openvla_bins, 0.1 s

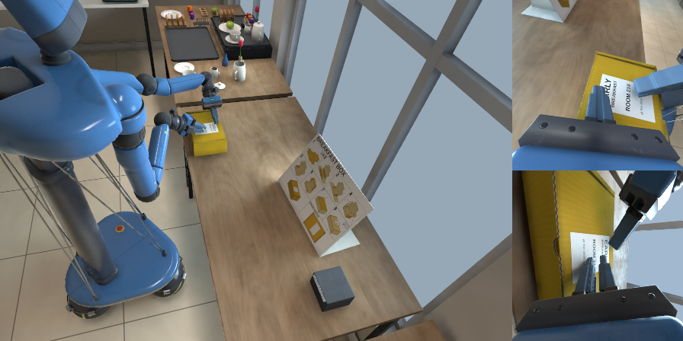R -264 -207 1652, 64 5 76, 51 -77 -38, 11. L -199 -247 1696, 25 97 -6, -93 22 -30, 0. Base. Camera 1971, 9 -68 -73

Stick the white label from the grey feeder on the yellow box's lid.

121 128 127 128 130 129 36 128 128 128 128 128 128 1 128 128 128
